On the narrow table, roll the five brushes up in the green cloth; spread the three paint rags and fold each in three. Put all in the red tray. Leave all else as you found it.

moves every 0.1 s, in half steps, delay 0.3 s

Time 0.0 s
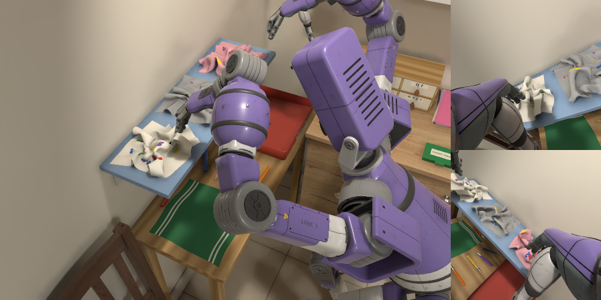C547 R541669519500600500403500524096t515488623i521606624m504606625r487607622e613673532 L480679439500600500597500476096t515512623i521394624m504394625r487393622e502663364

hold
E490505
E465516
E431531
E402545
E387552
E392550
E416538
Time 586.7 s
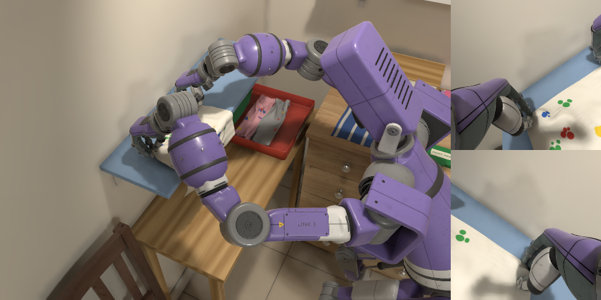C547 R465703486497600501411497545026t515527623i521567625m504568625r487567621e556677501 L444697438497600502589503455000t517456622i522442625m504447624r488449622e502691373

R502500499t501510497i500494498m500495499r500497500
R504500498i500494499m500496500r500496500
R505500497t501507498m500497500
Rt500509497i500492498m500496499r500497500
R504502498i500491497m500496499r500497500
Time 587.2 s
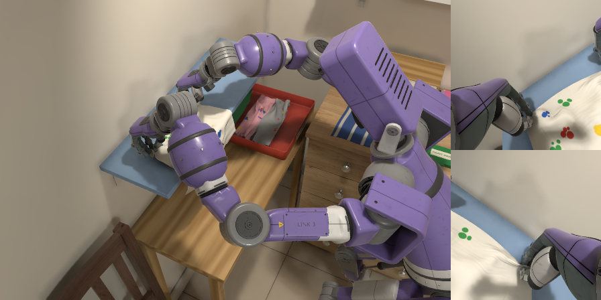C547 R466704486497600501411497546000t517543620i520558623m504560623r488561621e557677502 L444697438497600502589503455000t517456622i522442625m504447624r488449622e502691373

R504502498t501510496i500490497m500496499r500497500
R504502498t501510496
Rt501511496r500498500
Ri499489496m501497499
Rt500512495r500498500
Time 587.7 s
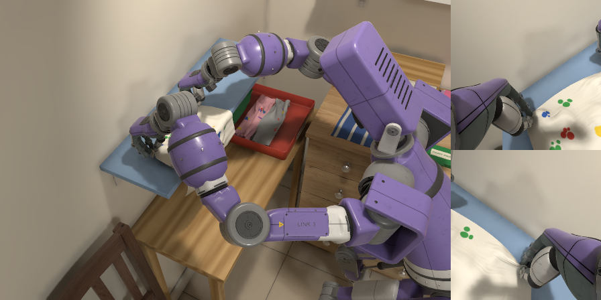C547 R467703485497600501411497545000t517544621i521557624m504556623r488556621e557676503 L444697438497600502589503455000t517456622i522442625m504447624r488449622e502691373

hold
Ri499488496m500497500
hold
Rt501513495m500497499r500499500
Ri499488496m500497499
hold
R500502500t501514494i500487495m500496499r500499500
R502494499i500487495 L500500500
R504486498t501515494r500499500 L502498499
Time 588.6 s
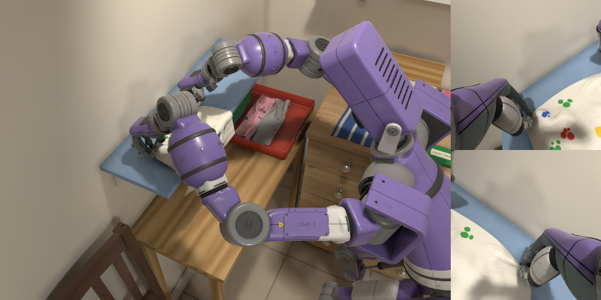C547 R467703485497600501411496545000t517544622i521557625m505554624r488553621e558676503 L444697438497600502589503455000t517456622i522442625m504447624r488449622e502691373

R504480498m500496498r500499500
R505476497e505482493 L504496498
R505476497i498486495r500499500 L504496498
R507478496 L505496497
R512480494502500504500t501515493 L512492494501500502500
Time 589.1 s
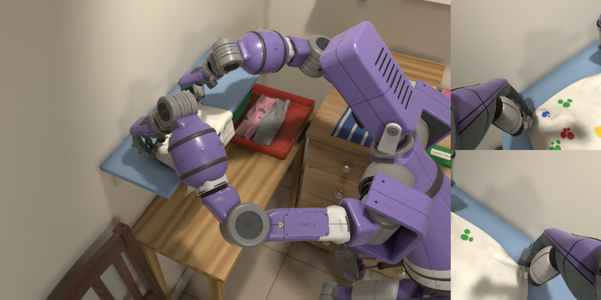C547 R468701485497600501411497545000t517544622i522556625m504554624r488551621e558675502 L444697438497600502589503455000t517456622i522442625m504447624r488449622e502690373

R519478490503500505500m500495498 L518484491503500505500
R526476489503500505500 L523478488503500505500
R528478488503500505500i500486494 L527478486503500505500
R527480486503500505500t502516493r500499500 L529480487503500505500e509492470
R528482485502500504500 L528482485502500504500e508494473
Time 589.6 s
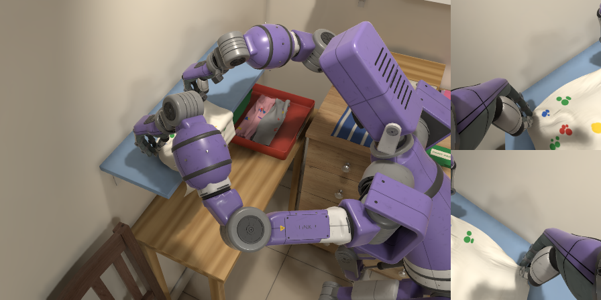C547 R472694483494600503411494545000t516544622i520556626m504553624r488550621e560671503 L447694436495600503589506455000t517456622i522442625m504447624r488449622e502690371

R534488482 L532486483501500502500e508496476
R535494484 L536494483e508502473
R535498481 L537496481
R537496480 L535496481
R537496480e516484510 L537496480
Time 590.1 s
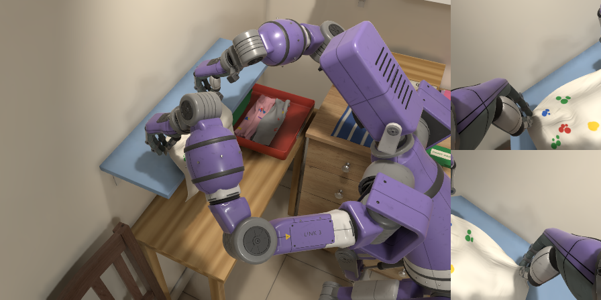C547 R480689479491599504411490545000t516544622i520556626m504553624r488549621e565667507 L456689432491599505589511455000t517456622i522442625m504447624r488449622e504689364

R535496481 L536498483
R532498483500500500500 L532498483
R527500486 L527500486
R524500490 L523500488
R524500490 L524500490
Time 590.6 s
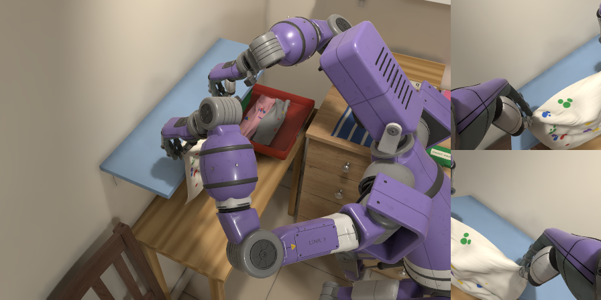C547 R490688473491599504411490545000t516544622i520556626m504553624r488549621e569664510 L466688427491599505589511455000t517456622i522442625m504447624r488449622e506690357

R523500488 L523500488
R521500489 L519500490
R512500493 L512500493
hold
hold
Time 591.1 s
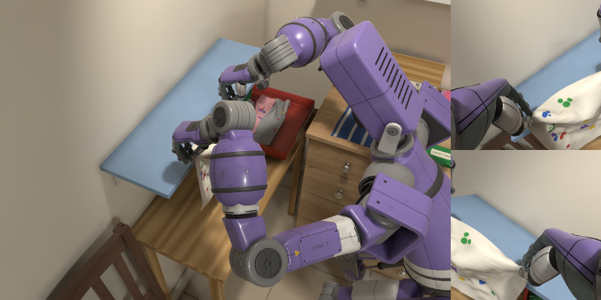C547 R496688470491599505411490545000t516544622i520556626m504553624r488549621e571663512 L472688423491599505589511455000t517456622i522442625m504447624r488449622e508690353

hold
hold
hold
hold
hold
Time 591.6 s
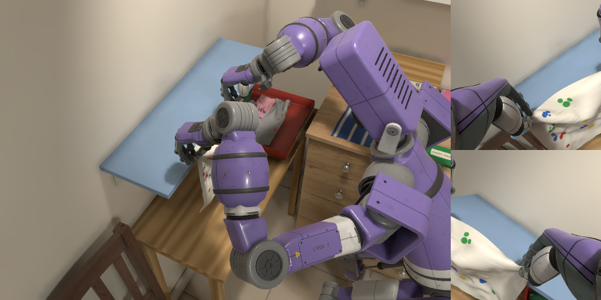C547 R497688470491599504411490545000t516544622i520556626m504553624r488549621e571663512 L474688423491599505589510455000t517456622i522442625m504447624r488449622e508690352

hold
hold
hold
hold
hold
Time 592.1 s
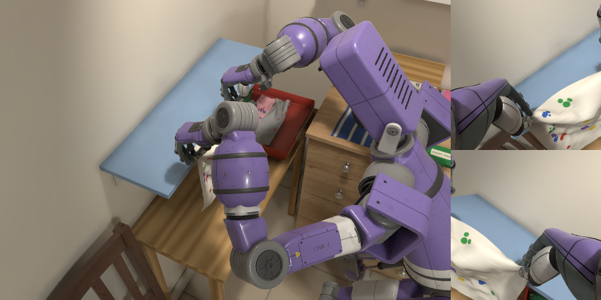C547 R497688470491599504411490545000t516544622i520556626m504553624r488549621e571663512 L474688423491599505589510455000t517456622i522442625m504447624r488449622e508690352

hold
hold
hold
hold
hold
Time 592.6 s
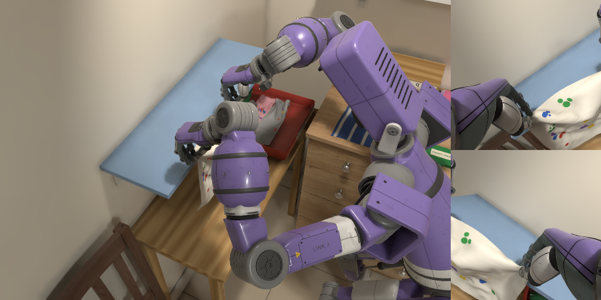C547 R497688470491599504411490545000t516544622i520556626m504553624r488549621e571663512 L474688423491599505589510455000t517456622i522442625m504447624r488449622e508690352

hold
hold
hold
hold
hold
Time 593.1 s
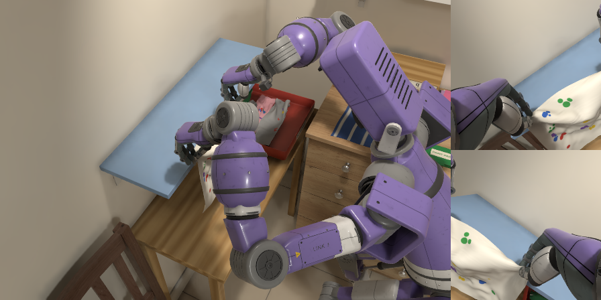C547 R497688470491599504411490545000t516544622i520556626m504553624r488549621e571663512 L474688423491599505589510455000t517456622i522442625m504447624r488449622e508690352

hold
hold
hold
hold
hold
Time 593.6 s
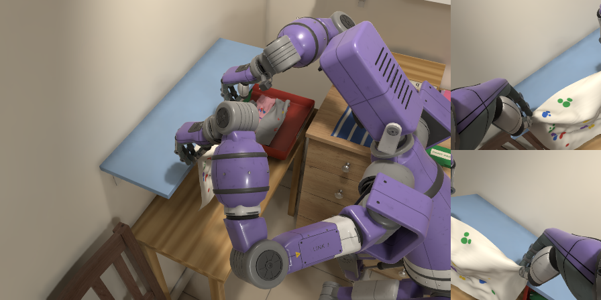C547 R497688470491599504411490545000t516544622i520556626m504553624r488549621e571663512 L474688423491599505589510455000t517456622i522442625m504447624r488449622e508690352

hold
hold
hold
hold
hold
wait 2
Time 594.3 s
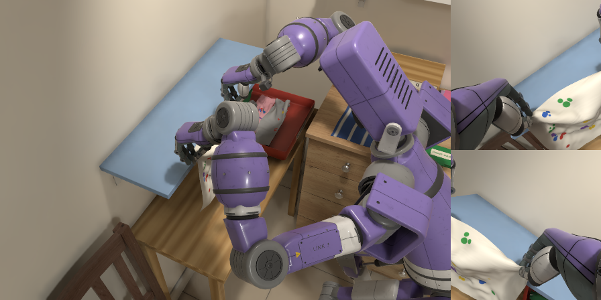C547 R497688470491599504411490545000t516544622i520556626m504553624r488549621e571663512 L474688423491599505589510455000t517456622i522442625m504447624r488449622e508690352

B494499499
B480497498
B465495497
L512494496 B455494496
B455494496
B462495496
B477496498
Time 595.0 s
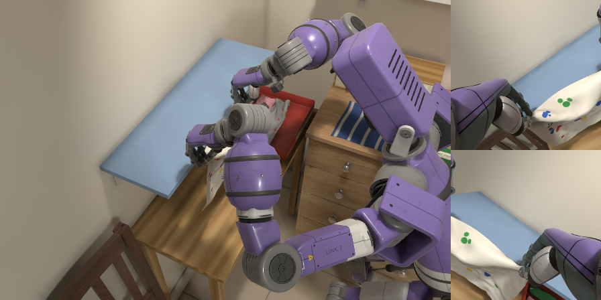C547 R507689467491600504412490546000t516544622i520556626m504553624r488549621e579663510 L483688420491600505588510454000t517456622i522442625m504447624r488449622e516690350

hold
hold
hold
hold
hold
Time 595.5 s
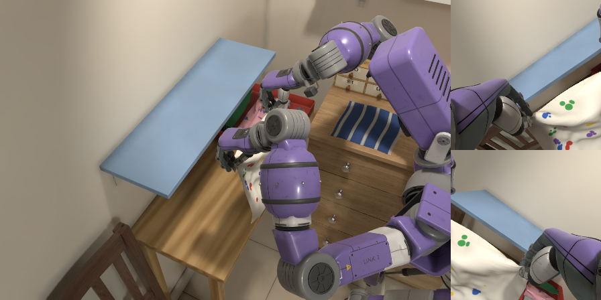C547 R523688463490599505412489547000t516544622i520556626m504553624r488549621e596663505 L498688416491599505588511454000t517456622i522442625m504447624r488449622e531690345

hold
hold
hold
hold
hold
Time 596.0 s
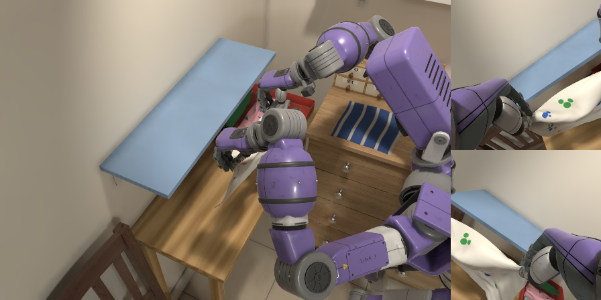C547 R521688463491599505412490547000t516544622i520556626m504553624r488549621e596663505 L496688417491599505588510454000t517456622i522442625m504447624r488449622e530690345

hold
hold
hold
hold
hold
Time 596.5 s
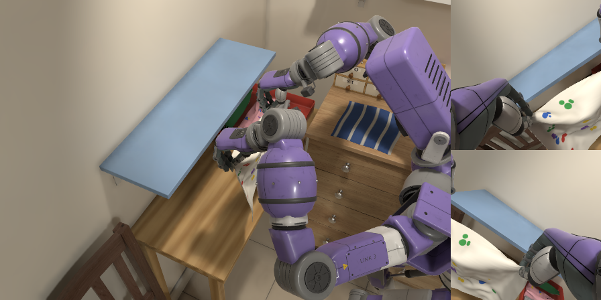C547 R521688463491599505412490547000t516544622i520556626m504553624r488549621e596663505 L497688417491599505588510454000t517456622i522442625m504447624r488449622e530690345

hold
hold
hold
hold
hold
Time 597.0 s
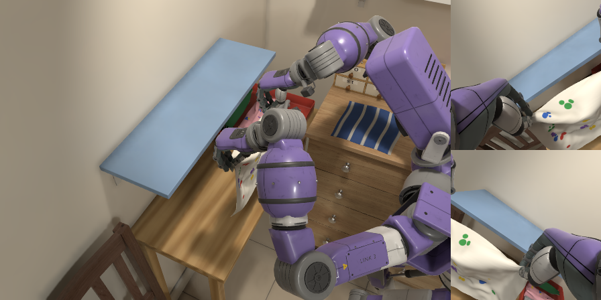C547 R521688463491599505412490547000t516544622i520556626m504553624r488549621e596663505 L497688417491599505588510454000t517456622i522442625m504447624r488449622e530690345

hold
hold
hold
hold
hold
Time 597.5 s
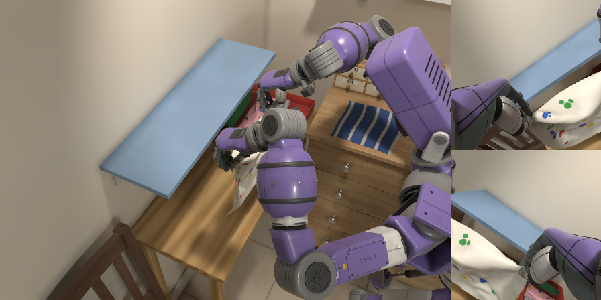C547 R521688463491599505412490547000t516544622i520556626m504553624r488549621e596663505 L497688417491599505588510454000t517456622i522442625m504447624r488449622e530690345

hold
hold
hold
hold
hold
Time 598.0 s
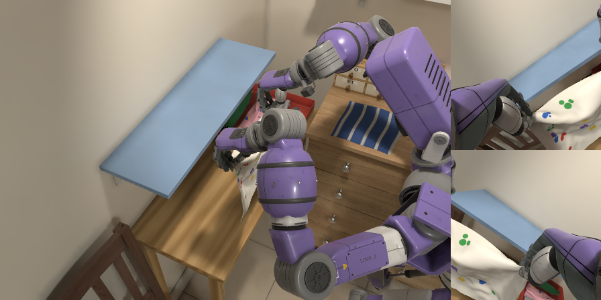C547 R521688463491599505412490547000t516544622i520556626m504553624r488549621e596663505 L497688417491599505588510454000t517456622i522442625m504447624r488449622e530690345

hold
R512508514 L512508514
R524518528499500498500 L524518528499500498500
R531522536 L531522536
R530522534499498498500 L532520533499500498500
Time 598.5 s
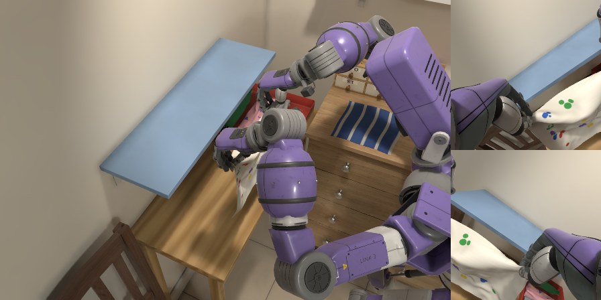C547 R521689464491599505412490546000t516544622i520556626m504553624r488549621e596663505 L497688417491599505588510454000t517456622i522442625m504447624r488449622e530690345

R528522530498498496500 L530522529
R527522529 L529524528498498496500
R527524529501500497500 L529526528
R529526528501500497500e529510528 L529526528499500498500
R530530522498500496500 L530530522499500498500
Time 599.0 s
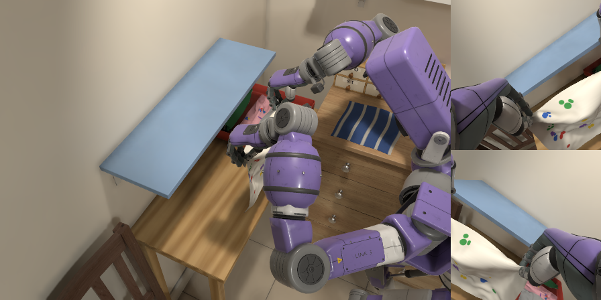C547 R529694472492600503412492546000t516544622i520556626m504553624r488549621e602668515 L504694425492600504588509454000t517456622i522442625m504447624r488449622e528691350

R530532518 L532534517499500498500e500498500
R530536518499500498500 L532536517498500496500e503490496
R532538517 L532538517e500496500
R531540515498500496500 L533538514
R530542513 L530540513499502498500
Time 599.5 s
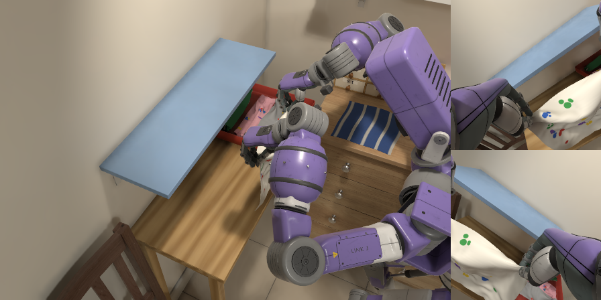C547 R538703479494600503411494546000t516544622i520556626m504553624r488549621e609672523 L514703432494600503589506455000t517456622i522442625m504447624r488449622e527692353

R526542511500500496500 L526542511498500496500
R521542509 L521542509
R512548505499500498500 L514548504499500498500
R504552500 L505552502
R502556499e500522509 L500558500
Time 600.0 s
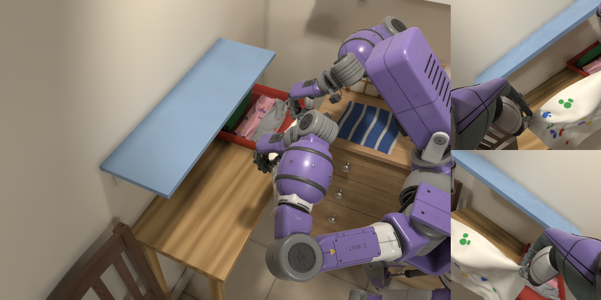C547 R546714482497600502411496546000t516544622i520556626m504553624r488549621e616678529 L522714435496600501589504455000t517456622i522442625m504447624r488449622e526693355

R500560500e499520507 L499560498
R500558500 L501558497
R502558499 L502558499
R502556499 L502556499
R500552500 L500552500
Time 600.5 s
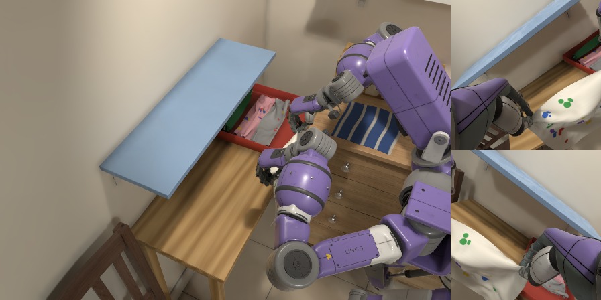C547 R547729483497600502411497546000t516544622i520556626m504553624r488549621e616685531 L523729436497600501589503454000t517456622i522442625m504447624r488449622e526700354

R496542502501500502500 L496544502502500504500
R493536504503500505500 L493534504503500505500e502512492
R490530503504500507500 L491530505503500505500e502512495
R489528504503500505500 L489528506503500505500e502524495
R488526507503500505500 L488528507503500505500
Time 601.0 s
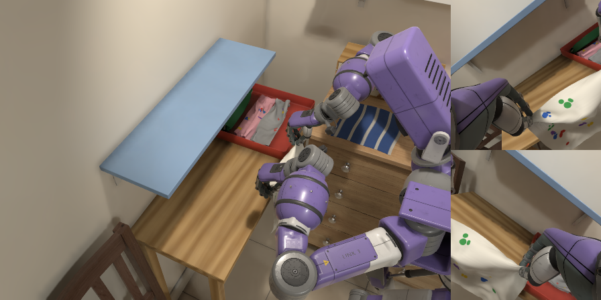C547 R547743483496600502411496546000t516544622i520556626m504553624r488549621e615693533 L523743436496600502589505454000t517456622i522442625m504447624r488449622e526708351

R488524507503500505500 L486524508503500505500
R493516504
L498504501
R500500500
hold
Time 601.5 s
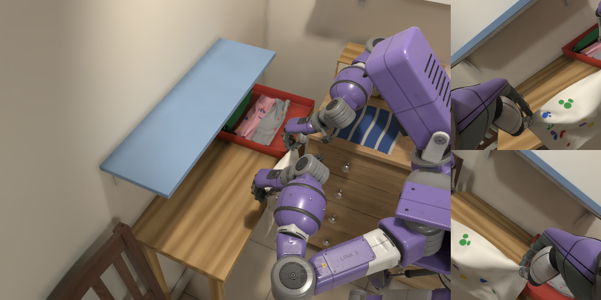C547 R543750484491599505411490545000t516544622i520556626m504553624r488549621e613698533 L519750438491600504588510454000t517456622i522442625m504447624r488449622e527713351

hold
hold
hold
hold
hold
